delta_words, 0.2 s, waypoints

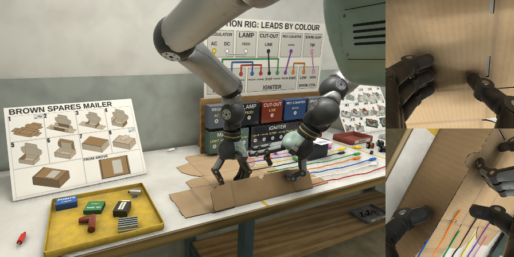R 267 348 798, -44 87 23, -78 -49 39, 45, tips 0 -32 131, 23 96 135, 0 31 130, -23 100 131. L 125 396 828, 0 100 1, -98 0 -22, 42, tips 0 31 144, 23 -29 145, 0 -28 145, -23 -27 146. Base. Camera 416, 0 25 97, 100 1 0

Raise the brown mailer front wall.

R right 31 up 5 near 30 tipaway 2 ccw 3 tipright 2 close 1t500500501i500507494m500500500r500503497 L left 3 down 16 near 2 tipaway 0 close 3t500496501i500501501m500500501r500500501
